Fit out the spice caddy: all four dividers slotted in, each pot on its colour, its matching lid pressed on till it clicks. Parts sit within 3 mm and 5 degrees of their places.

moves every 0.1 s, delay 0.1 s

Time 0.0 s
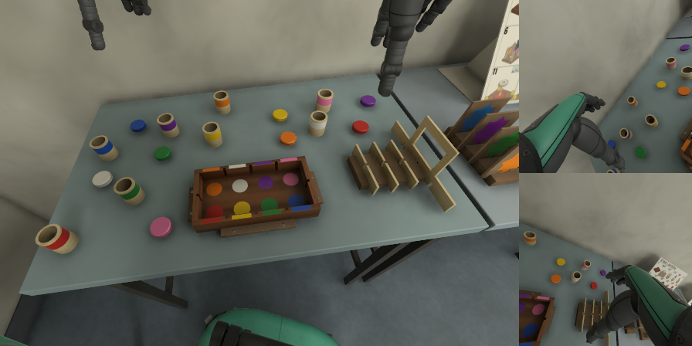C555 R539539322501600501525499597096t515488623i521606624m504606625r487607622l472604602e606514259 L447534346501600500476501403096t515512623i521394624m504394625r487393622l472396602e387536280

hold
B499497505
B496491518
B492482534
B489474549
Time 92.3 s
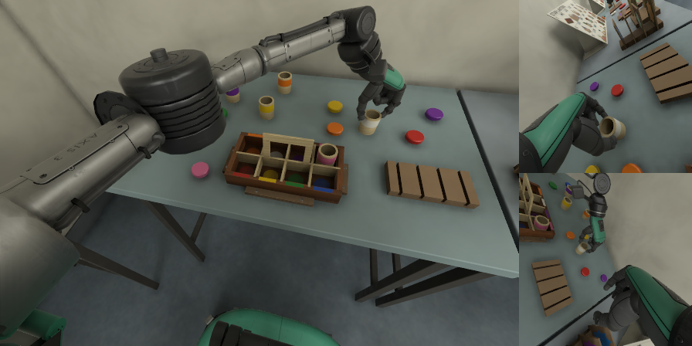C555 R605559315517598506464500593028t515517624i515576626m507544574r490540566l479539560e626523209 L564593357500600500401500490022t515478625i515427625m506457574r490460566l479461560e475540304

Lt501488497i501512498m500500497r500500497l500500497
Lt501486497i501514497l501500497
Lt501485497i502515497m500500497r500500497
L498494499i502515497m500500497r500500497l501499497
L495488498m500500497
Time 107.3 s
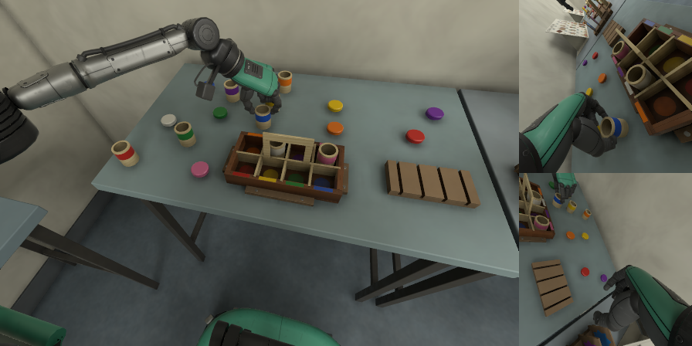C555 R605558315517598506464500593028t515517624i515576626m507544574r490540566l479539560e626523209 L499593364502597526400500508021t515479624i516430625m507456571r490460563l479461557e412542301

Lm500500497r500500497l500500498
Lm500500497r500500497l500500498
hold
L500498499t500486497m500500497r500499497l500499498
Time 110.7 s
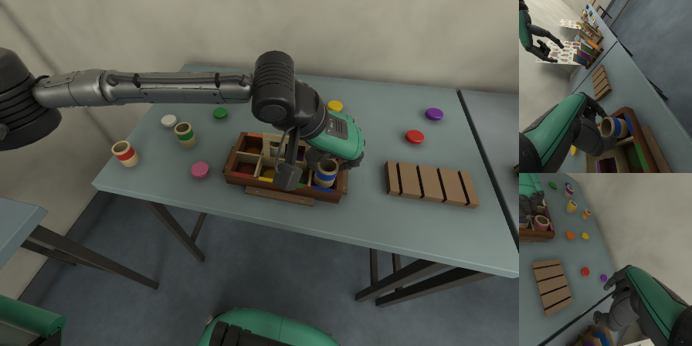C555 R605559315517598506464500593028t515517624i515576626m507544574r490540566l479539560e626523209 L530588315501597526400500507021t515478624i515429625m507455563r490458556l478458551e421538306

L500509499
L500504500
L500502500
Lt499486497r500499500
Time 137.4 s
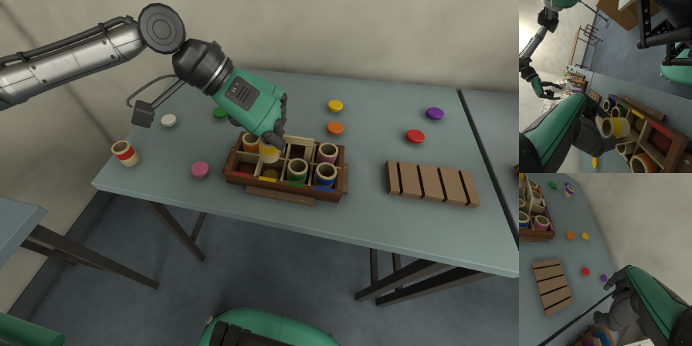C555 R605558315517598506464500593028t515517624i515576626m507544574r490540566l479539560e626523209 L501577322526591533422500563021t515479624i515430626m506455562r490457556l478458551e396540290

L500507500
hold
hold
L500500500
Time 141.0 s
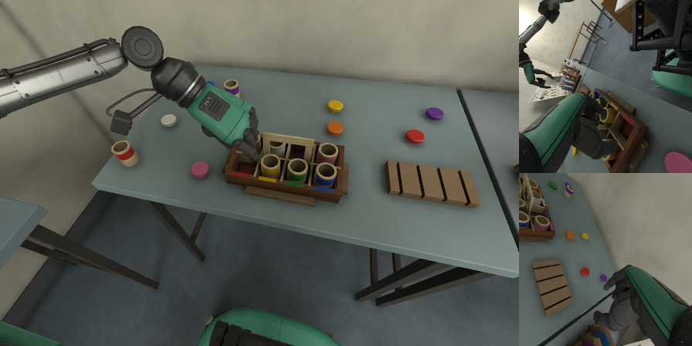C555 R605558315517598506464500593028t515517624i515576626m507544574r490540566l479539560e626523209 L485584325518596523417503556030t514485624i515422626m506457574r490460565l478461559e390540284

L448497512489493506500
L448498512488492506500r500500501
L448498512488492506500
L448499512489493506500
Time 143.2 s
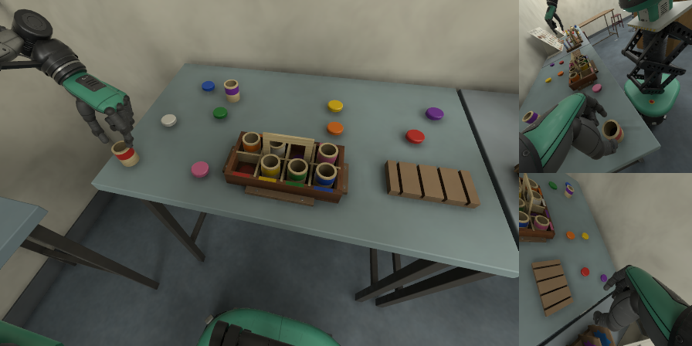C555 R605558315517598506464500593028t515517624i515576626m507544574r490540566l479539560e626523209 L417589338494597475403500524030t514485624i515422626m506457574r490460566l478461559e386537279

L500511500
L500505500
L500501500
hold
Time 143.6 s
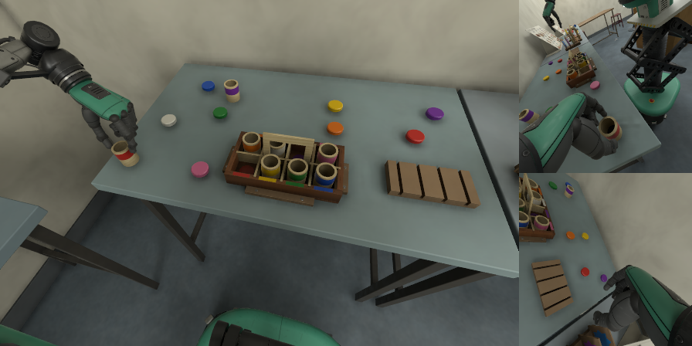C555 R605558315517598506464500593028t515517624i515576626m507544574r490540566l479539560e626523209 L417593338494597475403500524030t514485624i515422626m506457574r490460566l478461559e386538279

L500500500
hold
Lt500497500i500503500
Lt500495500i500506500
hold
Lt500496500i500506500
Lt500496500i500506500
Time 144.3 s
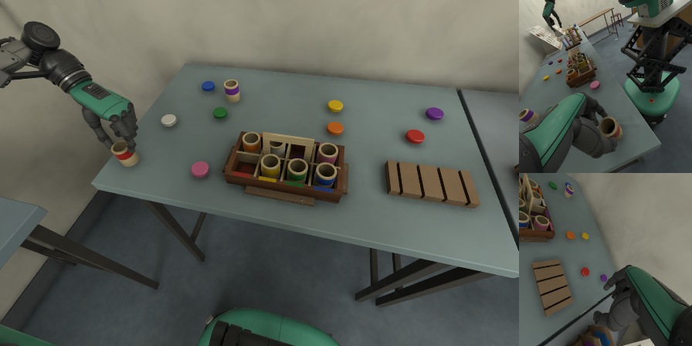C555 R605558315517598506464500593028t515517624i515576626m507544574r490540566l479539560e626523209 L417593338494597475403500524024t514481624i515427626m506457574r490460566l478461559e386538279

Lt501499500i501503499
Lt501494499i501508498m500500499r500500499l501500499
Lt501488498i501513497m500500497r500500497l501500497
L501499500t501485497i501513497
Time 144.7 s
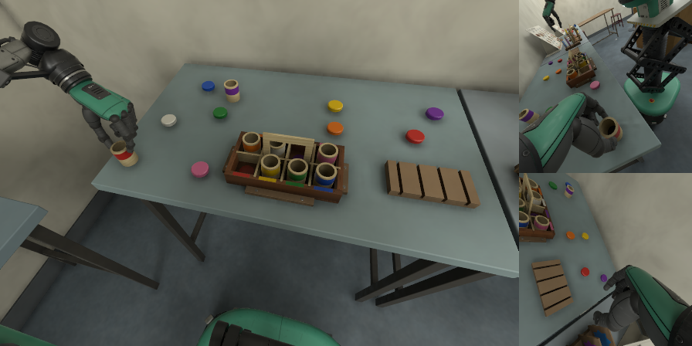C555 R605558315517598506464500593028t515517624i515576626m507544574r490540566l479539560e626523209 L417593338494597475403500524022t515480624i515429625m506457574r490460566l479461559e386538279

L503495499500498500500t501485497i502514497m500500497r500500497
L507491498500496500500t501484497m500500497r500500497l500500498
L517489497500493500500t501485497m500500497l500500498
L527488496500489500500m500500497r500500497l500499498
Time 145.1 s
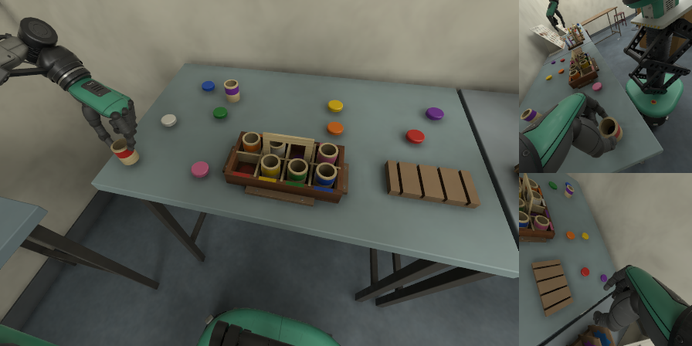C555 R605558315517598506464500593028t515517624i515576626m507544574r490540566l479539560e626523209 L420590337495597475402500520021t514479624i516430625m506457570r490460562l479461556e385537278

L536488494500486500500m500500497r500500497l501499498
L541489493500484500500
L543490492500483500500m500500497r500499498l500499498
L544490492500482500500
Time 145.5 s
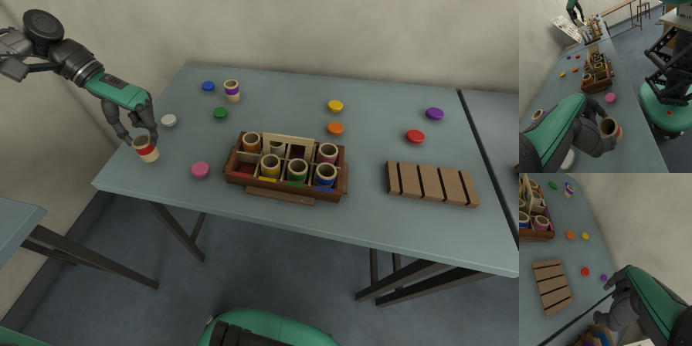C555 R605558315517598506464500593028t515517624i515576626m507544574r490540566l479539560e626523209 L436585335500597474400500499021t514479624i516430625m506457566r490460559l479460553e383535274

L544491492500482500500
L544492492500483499500t502486497m500499498r499499499l500499498
L544492492500483499500e499495499
L544492493500483500500
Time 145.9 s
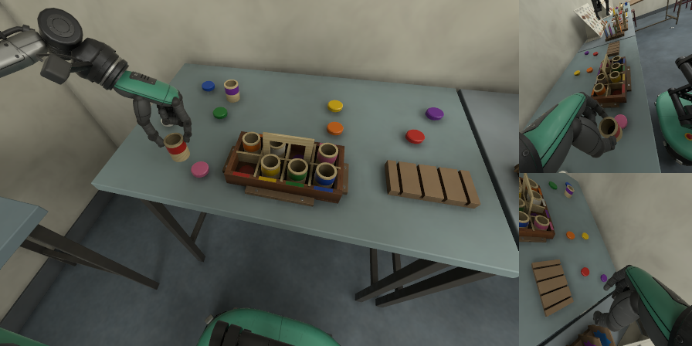C555 R605558315517598506464500593028t515517624i515576626m507544574r490540566l479539560e626523209 L456582332507597475404499473021t514479624i516430625m506456564r490459557l478458551e381534271

L544493493501483500500m500499499r500499499
L544495492500483500500
L544495492500483499500
L542497492500483499500
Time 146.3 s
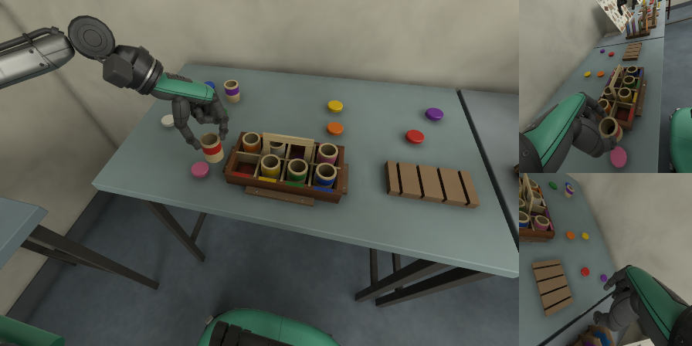C555 R605559315517598506464500593028t515517624i515576626m507544574r490540566l479539560e626523209 L475579328512597477414499450022t515479624i516430625m506455562r490458556l478458551e383534274

L534503493500486500500
L523507496500490500500
L511507498
L503505499
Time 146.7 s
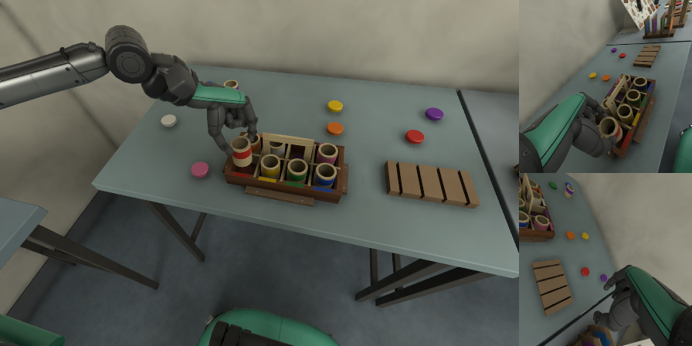C555 R605559315517598506464500593028t515517624i515576626m507544574r490540566l479539560e626523209 L488581326517596480424499435022t515479624i516430625m506455562r490458556l478458551e387536280

hold
hold
hold
L499505501
L499510502
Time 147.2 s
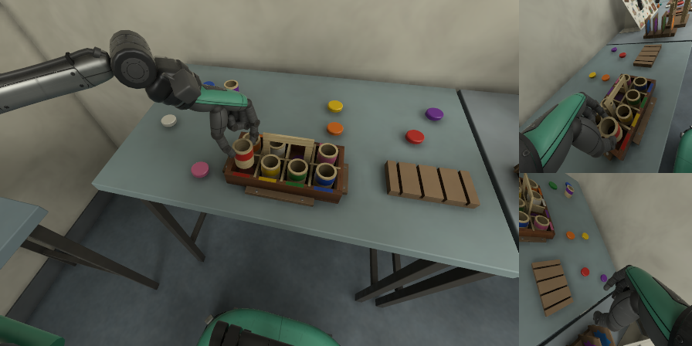C555 R605558315517598506464500593028t515517624i515576626m507544574r490540566l479539560e626523209 L489582326517596480424499435022t515479624i516430625m506455562r490458556l478458551e387537280

L499513501
L500515500
L500515500t503486498r500499499
L500513500
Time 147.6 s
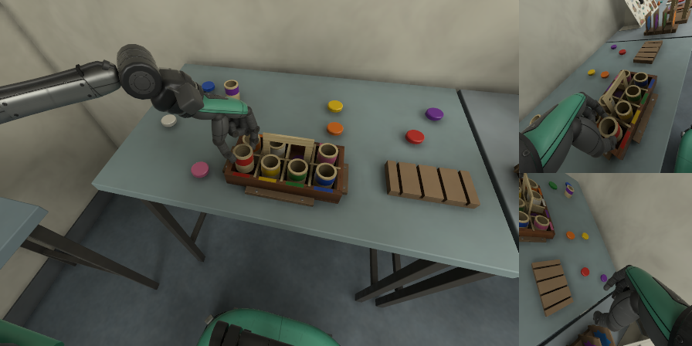C555 R605558315517598506464500593028t515517624i515576626m507544574r490540566l479539560e626523209 L488587327517596480424499435022t515479624i516430625m506455562r490458556l478458551e387538280

L500508500
L500505500
hold
hold
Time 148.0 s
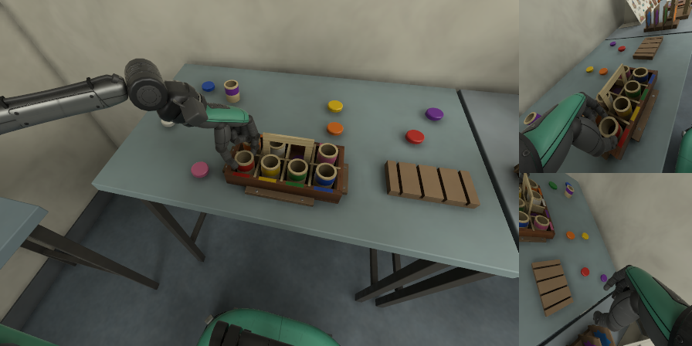C555 R605558315517598506464500593028t515517624i515576626m507544574r490540566l479539560e626523209 L488592327517596480424499435022t516479624i516430625m506455562r490457556l478458550e387539281

Lt501489498i501511498
Lt500496499i500504499
Lt500501500i500499500
Lt500501500i500499500
Lt500502500i500498500
Lt500502500i500498500
Lt500505500i500494500m500501502r500501501l500501501
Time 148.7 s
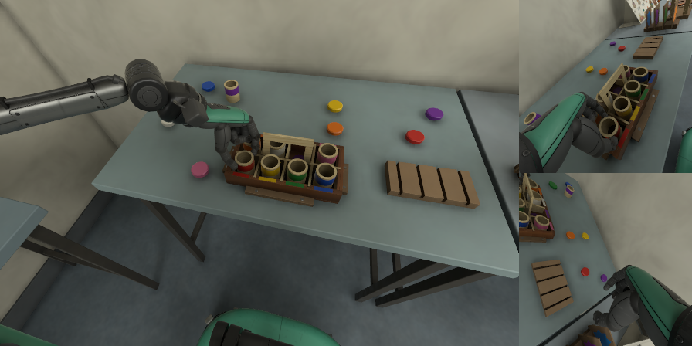C555 R605559315517598506464500593028t515517624i515576626m507544574r490540566l479539560e626523209 L488592327517596480424499435025t516481624i515428625m506455562r490457556l478458550e387539281

Lt500503500i500495500m500501506r500501502l501503503
Lt499502500r500501505l500501504
Lt499500500m500500506r500501504l501502504
L500498500m500500506r500501507l500501505
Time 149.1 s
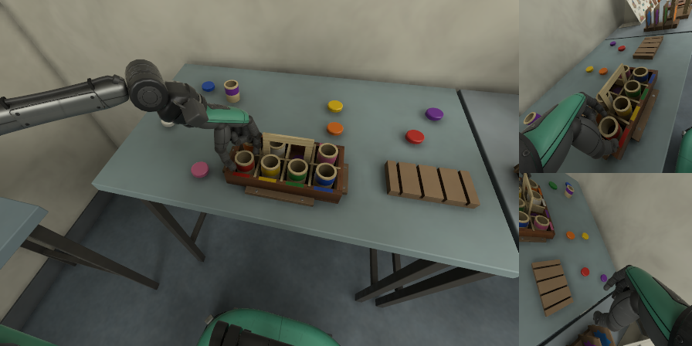C555 R605558315517598506464500593028t515517624i515576626m507544574r490540566l479539560e626523209 L488592327517596480424499435031t516485624i515422625m506456567r490458558l479460553e387539281

L500489500
L499479503500499500500m500501504r500501504l500500503
L496477517r500500502e502492505
L494480532500499500500m500500501l501500502
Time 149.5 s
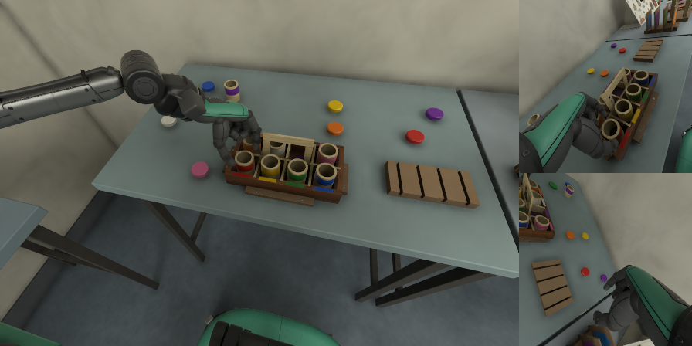C555 R605558315517598506464500593028t515517624i515576626m507544574r490540566l479539560e626523209 L488587327517596480424500434031t515485624i515422625m506456573r490460565l478461558e387538281

L493486543500498500500
L492492548501498500500l500500501
L491496549501498500500
L491497550
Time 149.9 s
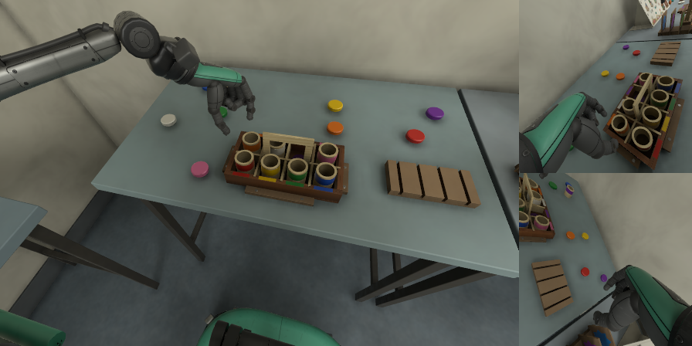C555 R605558315517598506464500593028t515517624i515576626m507544574r490540566l479539560e626523209 L485580344517597480426500433031t515485624i515422625m506456574r490460566l479461560e392537286

L491499550501498500500
L491501550501498500500e523501519
L491503550501498500500e527500521
L491504550501498501500
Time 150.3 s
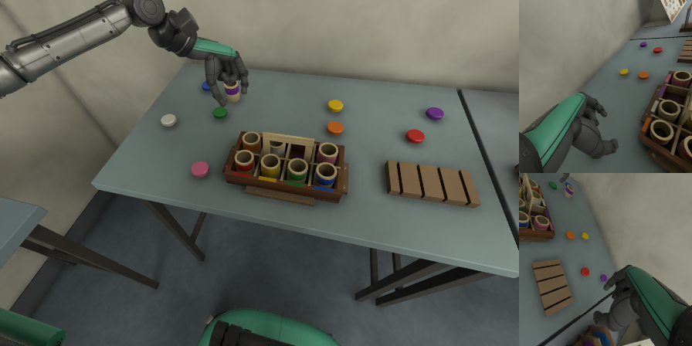C555 R605558315517598507464500593028t515517624i515576626m507544574r490540566l479539560e626523209 L481580366518596481428500431031t515485624i515422625m506456574r490460566l478461560e401539295

L490506550501498501500
L491507548501498500500
L493510538501498500500
L496512525
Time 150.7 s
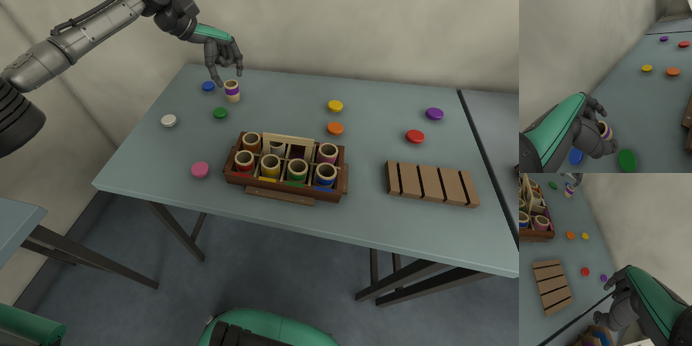C555 R605558315517598506464500593028t515517624i515576626m507544574r490540566l479539560e626523209 L477582388519596481429500429031t515485624i515422625m506456574r490460566l478461560e417540304

L498510512501499501500
L499505504
L499502500
hold
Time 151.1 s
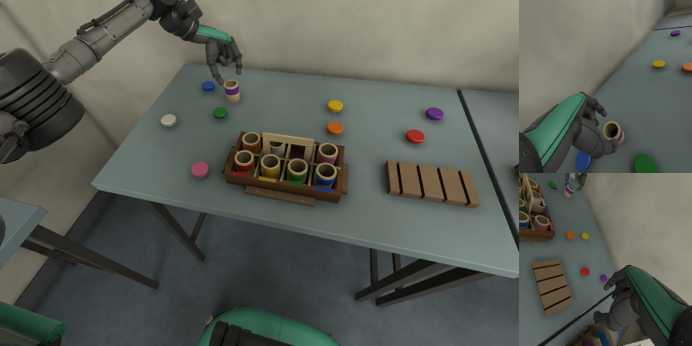C555 R605558315517598506464500593028t515517624i515576626m507544574r490540566l479539560e626523209 L476586395519597482430500428031t515485624i515422625m506456574r490460566l478461560e426540307

hold
hold
L499502500
L499505499
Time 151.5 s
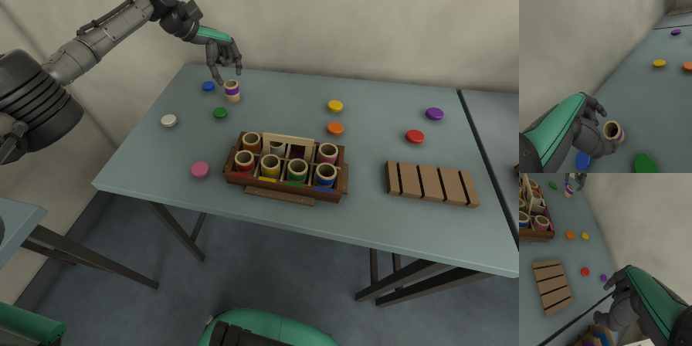C555 R605558315517598506464500593028t515517624i515576626m507544574r490540566l479539560e626523209 L476587395518597482430500428031t515485624i515422625m506456574r490460566l478461560e426541307

L500511499
L500515500
L500512500
L500505499
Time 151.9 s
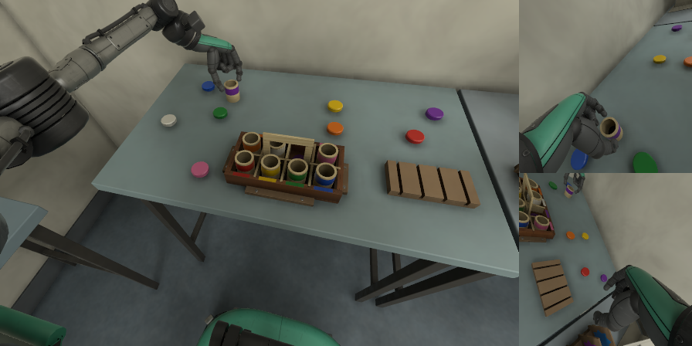C555 R605558315517598506464500593028t515517624i515576626m507544574r490540566l479539560e626523209 L476592394518597482430500428031t515485624i515422625m506456574r490460566l478461560e426543307

L500501499
L500500500
hold
hold
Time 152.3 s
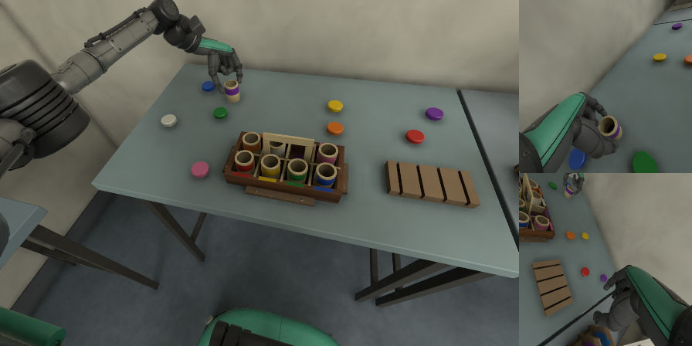C555 R605558315517598506464500593028t515517624i515576626m507544574r490540566l479539560e626523209 L476593394518597482430500428031t515485624i515422625m506456574r490460566l478461560e427543307

Lt500497500i500503500
Lt500495500i500505500
Lt500495500i500505500
Lt500495500i500505500
Lt500496500i500505500
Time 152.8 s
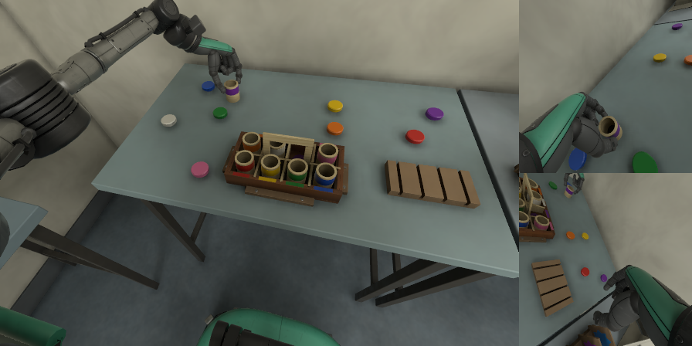C555 R605558315517598506464500593028t515517624i515576626m507544574r490540566l479539560e626523209 L476593394518597482430500428025t515481625i515426625m506456574r490460566l478461560e427543307

Lt500496500i500505500
Lt500497499i500504499
Lt501491498i501509498m500500498r500500498l501499498
Lt501486497i502514497m500500497r500500497
Lm500500497l501500497
L500499499t501485497i502514497m500500497r500500497l500500497
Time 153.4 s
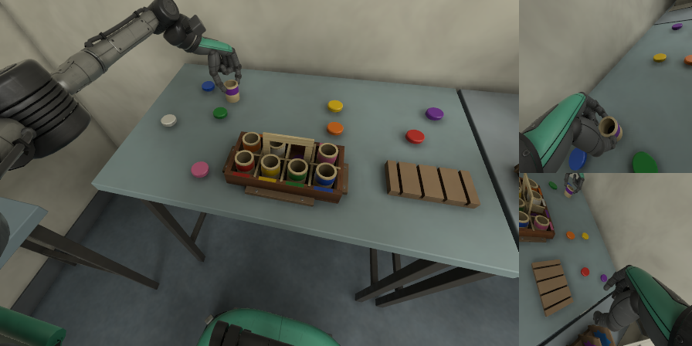C555 R605558315517598506464500593028t515517624i515576626m507544574r490540566l479539560e626523209 L476593394518597482430500428020t515478624i516430625m506456572r490459564l479460558e427543307

L502495497m500500497r500500497
L504490494500502500500m500500497r500500497l500500498
L510485486500504500500m500500497r500500497l501499498
L516483476500506500500e480494494
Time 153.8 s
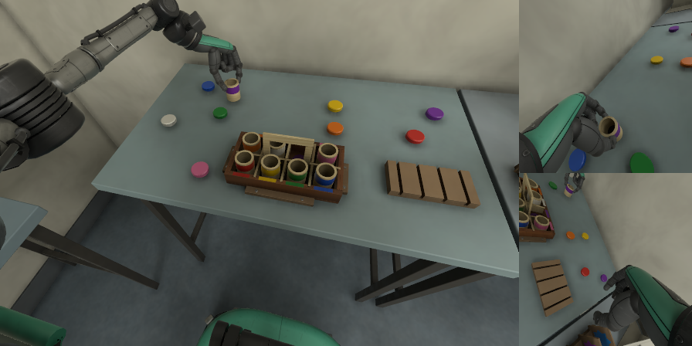C555 R605558315517598506464500593028t515517624i515576626m507544574r490540566l479539560e626523209 L478590392518597482429500430020t515478624i516430626m506456568r490460560l479460555e425543307

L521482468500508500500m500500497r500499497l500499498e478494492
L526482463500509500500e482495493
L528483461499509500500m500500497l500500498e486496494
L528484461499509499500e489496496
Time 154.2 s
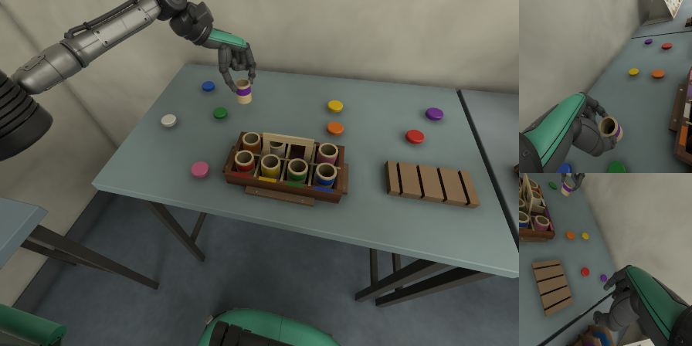C555 R605558315517598506464500593028t515517624i515576626m507544574r490540566l479539560e626524209 L488582378515597481421500439020t515478624i516430626m506456565r491459557l479459553e417541304

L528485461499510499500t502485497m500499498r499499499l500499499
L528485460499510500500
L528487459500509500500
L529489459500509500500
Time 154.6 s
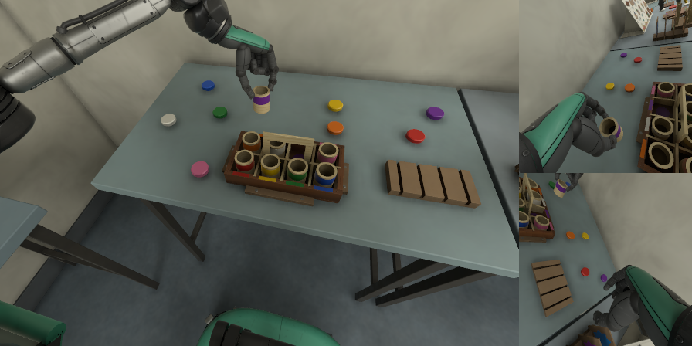C555 R605558315517598506464500593028t515517624i515576626m507544574r490540566l479539560e626523209 L500576361512597478413500450011t516472623i517436624m506455563r490458557l478458551e413539302

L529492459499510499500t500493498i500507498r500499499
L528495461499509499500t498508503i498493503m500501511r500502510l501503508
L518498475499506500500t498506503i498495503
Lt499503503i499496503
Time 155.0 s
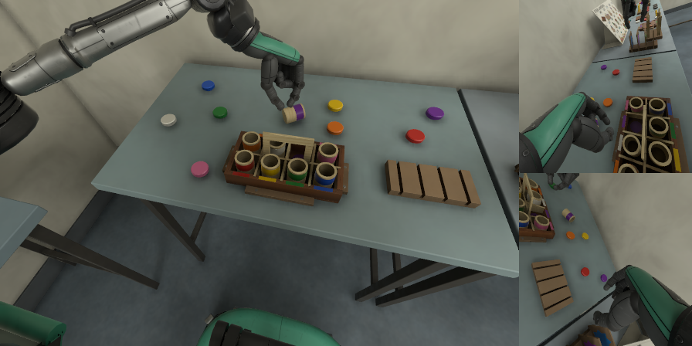C555 R605558315517598506464500593028t515517624i515576626m507544574r490540566l479539560e626523209 L512573343510597477407500462003t516466623i516440624m507457568r490460561l479460555e413539303

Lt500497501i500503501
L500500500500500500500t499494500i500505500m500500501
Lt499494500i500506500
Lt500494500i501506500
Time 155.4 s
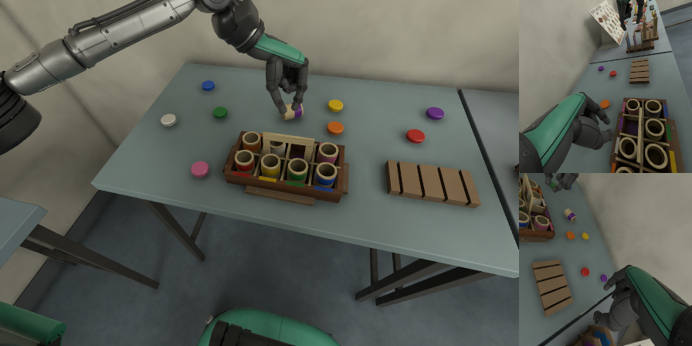C555 R605558315517598506464500593028t515517624i515576626m507544574r490540566l479539560e626523209 L512573343509597476407500463001t515465625i516442626m506456574r490460566l479461559e414539303

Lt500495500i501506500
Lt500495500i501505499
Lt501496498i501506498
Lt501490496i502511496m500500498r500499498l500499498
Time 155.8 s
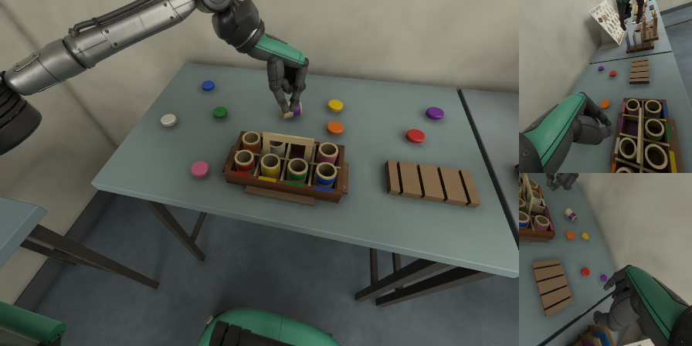C555 R605558315517598506464500593028t515517624i515576626m507544574r490540566l479539560e626523209 L512573343509597476407500463000t515460625i517447626m506456574r490460566l479461559e414539303

Lt501495498i501506498m500500497r500500497l501500497
R498500501t500497500i500503500 L497499500t500496499i500504499r500500498l501500498
R493502504 L491498501501499501500t500505501i499495501m500500499l501500500
R486504509501500501500 L483496503502498501500t500518501i498483501m500500502r500500502l500500502
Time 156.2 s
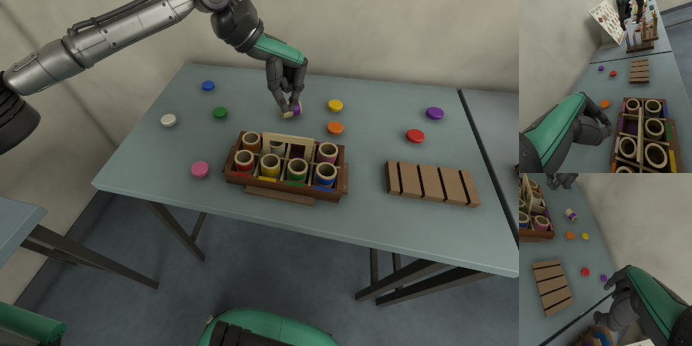C555 R604558315517598506464500593030t515516624i515578626m507544574r490540566l479539560e626523209 L511573343509597476407500463000t515460624i517448626m507456571r490460564l479461557e414539303

R477507514502500502500 L473494505504497502500t501520500i499479500m500500503
R469509519502501503500 L464493506505496503500t500520499i499479499
R462511523502501503500 L456491507506494504500l500500501
R459513525503500503500 L452490509507494504500
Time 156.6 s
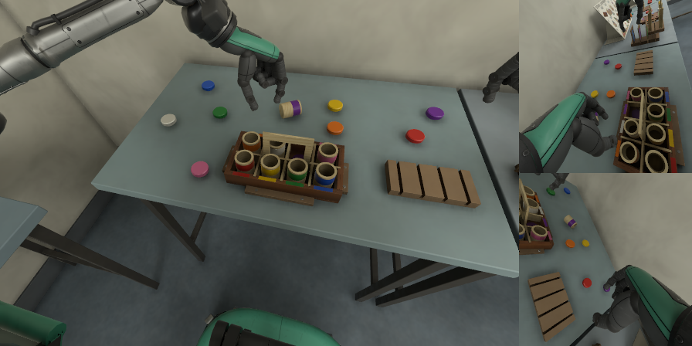C555 R593562322513599508465497594032t515514624i515579626m507544574r490540566l479539560e626522216 L498570346507598483409499458024t515481624i515426626m507456574r490460566l479461559e406538299

R458514526503500503500e494492533 L450490509507494504500t500502500e472490477
R458514526503501504500e490492535 L450490509506494505500i500499500e474489477
R458513526503501504500e488495536 L451490509506494505500e477491477
R459514526503501504500e486498537 L451491508507494505500e479493476
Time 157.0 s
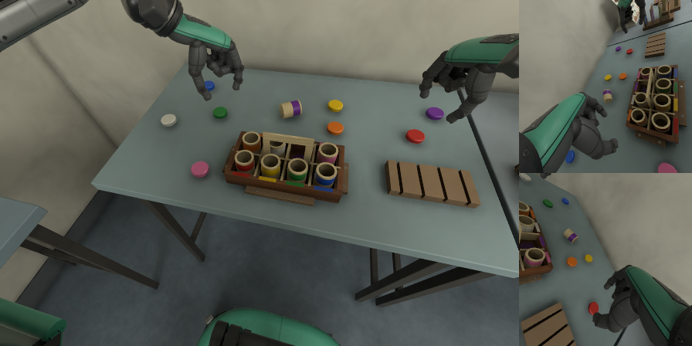C555 R575568334508599512466492594033t515514624i515579626m507544574r490540566l479539560e623518231 L476566350502600494414498449030t515484624i515422625m507456574r490460566l479461559e394533289

R459513527503501503500 L451489509507494504500
R458515526503500503500 L451490509507494504500
R458514527504500504500 L451490509507494505500
R459514527504501504500e477504534 L453491508506494505500
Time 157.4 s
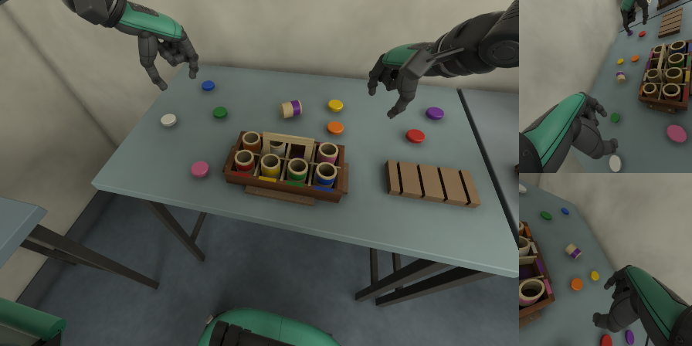C555 R556574346503599516467486593033t515514624i515579626m507544574r490540566l479539560e616519247 L455562354495600505419499441030t515484624i515422625m507456574r490460566l479461559e385531278

R459514526503501504500 L460492507505495504500
R459515526503501503500 L468493506504496503500
R459516527503501503500 L478496504503497502500
R460516527504501504500 L486497503502498501500
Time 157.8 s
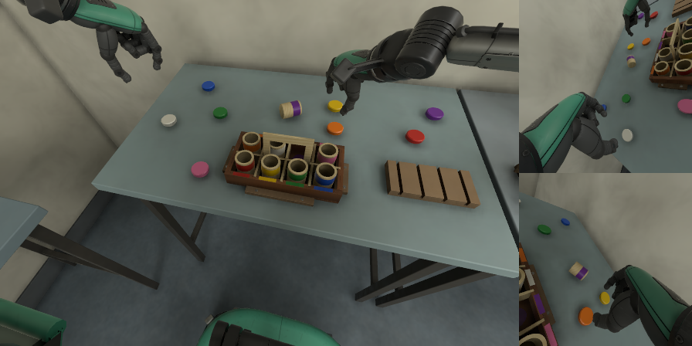C555 R538581358498598519469481593033t515514624i515579626m507544574r490540566l479539560e605522262 L438559358490599512424500435030t515484624i515422625m507456574r490460566l479461559e380529270

R460517526504501504500e467515526
R463517524503501503500 L499499500
R472516519503501502500
R483514513
